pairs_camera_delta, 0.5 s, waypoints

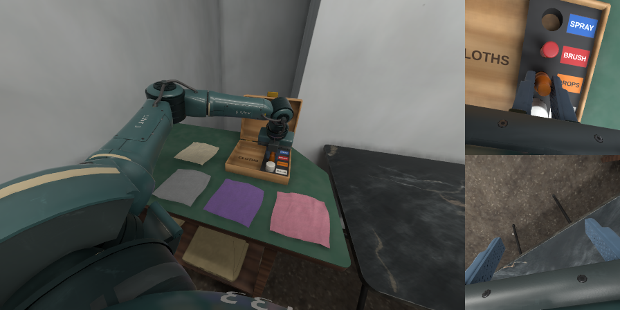R 532 241 60, 0 81 58, -75 -38 54, 110. L 156 3 604, 10 61 79, 93 22 -29, 21. Base. Head 41 35. Camera 412, 0 -81 -58

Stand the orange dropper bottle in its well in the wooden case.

L: position x=+0 y=+9 z=+7 grip=-4 | base forward=+0 left=+0 turn_left=+0.0
